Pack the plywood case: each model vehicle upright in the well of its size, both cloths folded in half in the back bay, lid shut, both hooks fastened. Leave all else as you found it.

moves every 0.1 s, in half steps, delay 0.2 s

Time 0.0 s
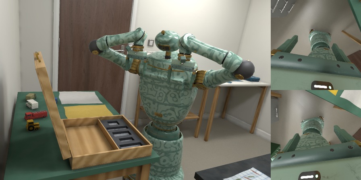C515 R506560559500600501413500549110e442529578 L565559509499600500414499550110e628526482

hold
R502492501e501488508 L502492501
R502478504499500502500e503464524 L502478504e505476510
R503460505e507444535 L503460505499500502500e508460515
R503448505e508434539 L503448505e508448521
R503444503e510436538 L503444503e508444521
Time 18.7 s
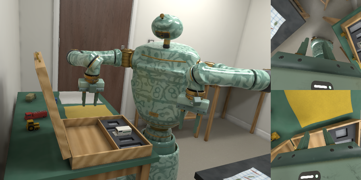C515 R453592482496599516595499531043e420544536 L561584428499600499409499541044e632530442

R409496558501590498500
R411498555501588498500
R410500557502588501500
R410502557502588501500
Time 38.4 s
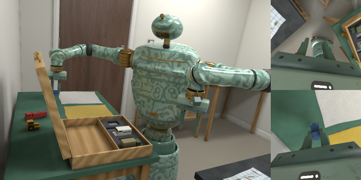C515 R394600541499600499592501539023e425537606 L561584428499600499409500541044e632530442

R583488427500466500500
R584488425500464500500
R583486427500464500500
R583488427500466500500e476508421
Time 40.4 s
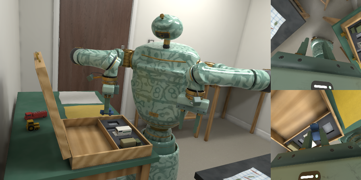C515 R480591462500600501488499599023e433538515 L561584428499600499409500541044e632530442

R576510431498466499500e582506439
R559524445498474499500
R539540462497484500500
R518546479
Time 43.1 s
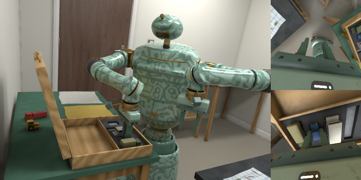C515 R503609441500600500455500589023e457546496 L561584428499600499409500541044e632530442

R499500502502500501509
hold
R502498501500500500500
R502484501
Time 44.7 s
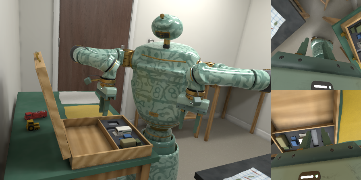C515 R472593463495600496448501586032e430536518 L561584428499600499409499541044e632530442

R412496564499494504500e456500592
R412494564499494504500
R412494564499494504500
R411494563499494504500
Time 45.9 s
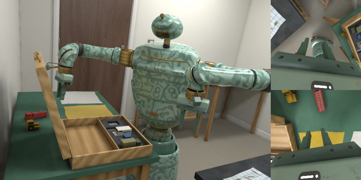C515 R414592492489599491438500578032e414535569 L561584428499600499409500541044e632530442

R415524455496494505500
R435532465
R464540477
R486536488
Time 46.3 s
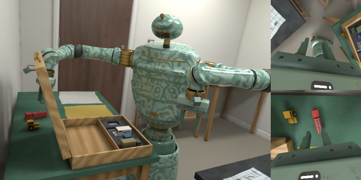C515 R394597484488599489434500575032e414537562 L561584428499600499409500541044e632529442

R497518495
hold
R502498501499500502500
R502500501
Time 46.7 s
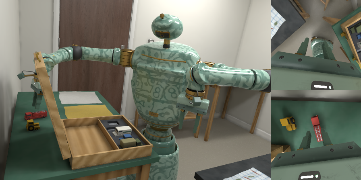C515 R391603482487599489434500575032e414539558 L561584428499600499409500541044e632529442

hold
R499510502500498500504
R495530506500494500500
R493544508500494500500
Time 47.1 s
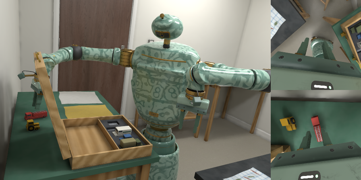C515 R391603482487598488434500575032e414539558 L561584428499600499409500541044e632529442

R496546505500496500500
R500534500
R502514501
hold
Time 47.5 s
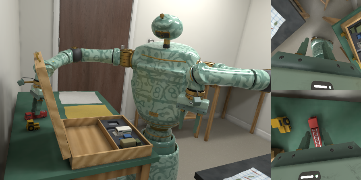C515 R390612483488599488431500573036e414542558 L561584428499600499409500541044e632529442

hold
hold
R500500500500500500497
R500500500500500500496
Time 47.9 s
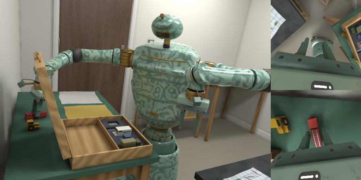C515 R390613483487598488431500573036e414543558 L561584428499600499409500541044e632529442

R502498501500500500497
R502498501
R500498500500500500497
hold
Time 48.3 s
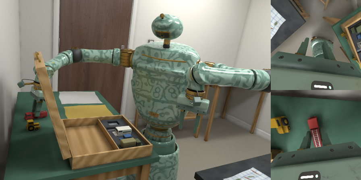C515 R390613483487598488431500573030e414543558 L561584428499600499409500541044e632529442

R502498501500500500497
R502498501
R502498501500500500497
R500500500
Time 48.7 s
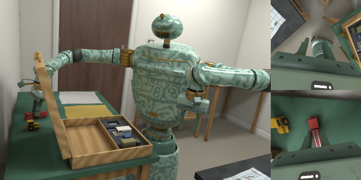C515 R390613483488599488431500573025e414543558 L561584428499600499409500541044e632529442

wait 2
R502470501
R504440501500502500500
R523422499500506500500
R544424496500508500500
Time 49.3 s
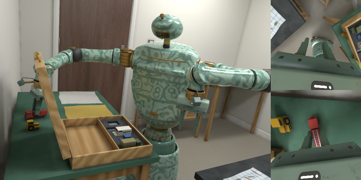C515 R390610483488599488431500573024e414543558 L561584428499600499409500541044e632530442

R572444488500508500500
R594468484500508500500
R607480482500508500500
R607484482500508500500
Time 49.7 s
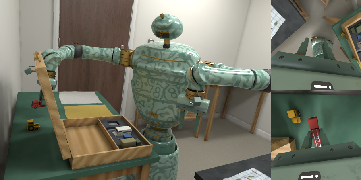C515 R402596481487598489435500576024e414537560 L561584428499600499409500541044e632529442

R607484482501508498500
R607486482501508498500
R609488482500508500500
R608490483500508500500
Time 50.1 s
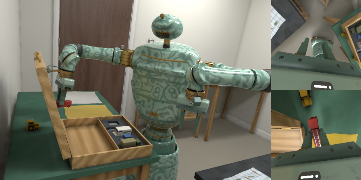C515 R424593477486598490440500580024e415536554 L561584428499600499409500541044e632529442

R607490482500508497500
R608492483500508497500
R608496483501508498500
R609500482500508500500
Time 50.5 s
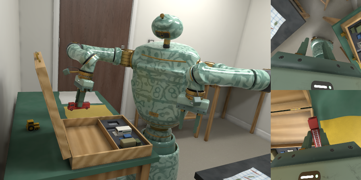C515 R447591472485598490445500584024e418534542 L561584428499600499409500541044e632529442

R608500480500508500500
R607502482498508499500
R605506483500508497500
R598512485501506498500
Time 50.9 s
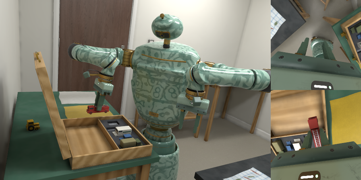C515 R470591468484598491451500587024e425534525 L561584428499600499409500541044e632529442

R577526488500504500500
R550540491498504499500
R525548496498502499500
R511544499
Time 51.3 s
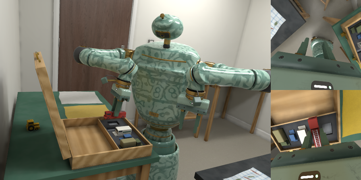C515 R488595465484598492455500589024e437535511 L561584428499600499409500541044e632529442

R504526501
R502508501
hold
hold
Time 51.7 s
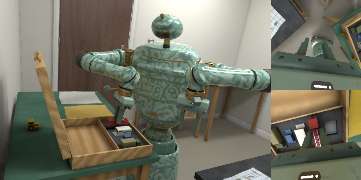C515 R491602464484598492455500589024e439541509 L561584428499600499409500541044e632529442

R504504501504500495500
R507510504505500491500
R507516504506500490500
R502516501506500490500
R496512499
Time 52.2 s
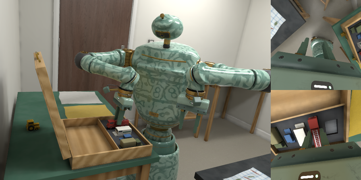C515 R491604465487599494455500589024e439543509 L561584428499600499409500541044e632529442

R491506498
R494506498496500505500
R498506499494500510500
R500508500492500512500
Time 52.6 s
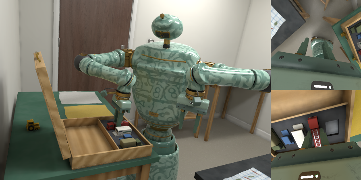C515 R491606464492600497455499589024e438545510 L561584428499600499409500541044e632529442

R500508500495500509500
R500504500498500506500
hold
hold
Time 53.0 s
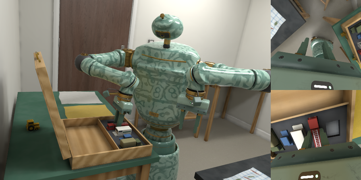C515 R491608464485599493455500589024e440545508 L561584428499600499409500541044e632529442

R499500502500500500509
hold
hold
hold
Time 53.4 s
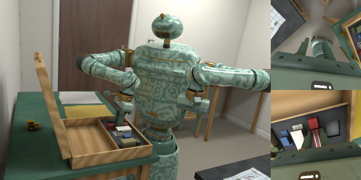C515 R491608464484598493455499589032e440544508 L561584428499600499409500541044e632530442

R502494501
R502470501499498502500
R496444502497494503500
R472432507495486506500
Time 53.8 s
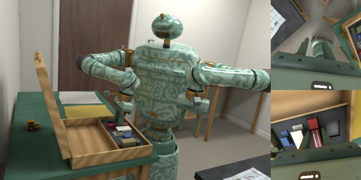C515 R491607464484598493455499589033e440544508 L561584428499600499409500541044e632529442

R446438513491478511500e461454538
R419458519489476512500e444468560
R401480522489476512500e437482578
R392490523488478514500
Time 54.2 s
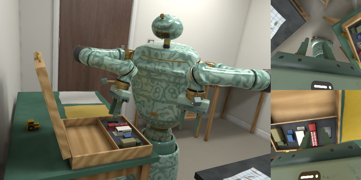C515 R483594466480597485444501583033e435535512 L561584428499600499409500541044e632530442

R393492525488478514500
R393490525489476512500
R394490524489476512500
R394490524489478512500
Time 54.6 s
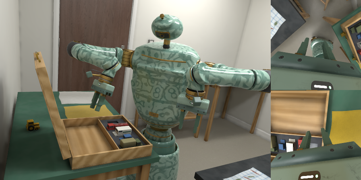C515 R460592471475593473431502572033e422532531 L561584428499600499409499541044e632530442

R394490524489478512500
R393492515487476512500
R393494504487476512500
R393498486487474512500
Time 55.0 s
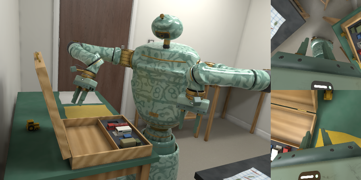C515 R438590476474589462419502559033e415533555 L561584428499600499409499541044e632530442

R400502465485474511500
R408506444482474508500
R420510430483476507500
R427516425485476505500
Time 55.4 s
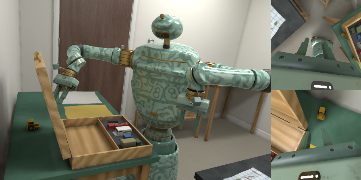C515 R416591472476582448409500542033e414537570 L561584428499600499409500541044e632530442

R439520430485478505500
R458532450489486504500
R481540473
R495528490
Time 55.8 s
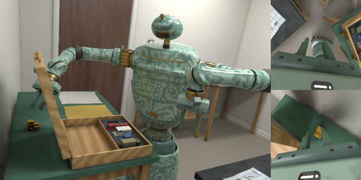C515 R401595458483575436404500526033e414540565 L561584428499600499409500541044e632530442

hold
hold
hold
R503500500
hold
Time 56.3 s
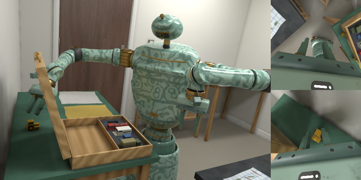C515 R399600456483574435403500525033e414542562 L561584428499600499409500541044e632530442

R502500501500500500540
R500498500500500500540
R500498500500500500540
R500498500500500500513
